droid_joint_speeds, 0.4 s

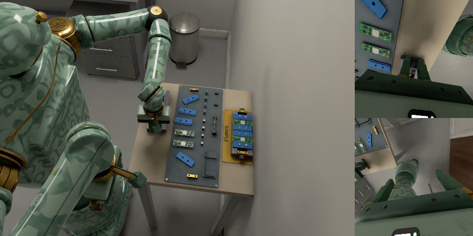R joints 136 54 -95 125 -99 120 -148, 348 -212 1155, 0 0 -100, 0 -100 0, 110. L joints 97 35 -103 122 109 -94 31, 382 115 901, 0 0 -100, -100 -8 0, 17. Torso joints 306. Base. Camera 525 -419 1804, -6 55 -83, 99 13 1

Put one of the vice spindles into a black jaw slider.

[0.00, 0.00, 0.00, 0.00, 0.00, 0.00, 0.00, 0.00, -0.02, 0.00, -0.01, 0.00, -0.03, 0.01, 0.00, 0.92, 0.000, 0.000, 0.000, 0.000]
